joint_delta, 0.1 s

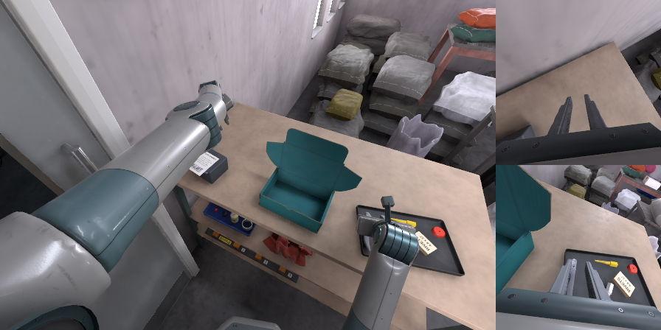R joints -3 -8 14 128 -10 -78 -12, 537 -356 79, 66 -27 -70, -20 -96 18, 33. L joints 78 -12 105 29 -90 -47 27, 921 242 102, 44 0 -90, 68 -65 34, 30. Torso joints 855. Base. Camera 133 11 738, 66 10 -75, 14 -99 0

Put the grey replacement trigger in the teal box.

R528502555520579347510500 L500500501501501500499500 B500500500
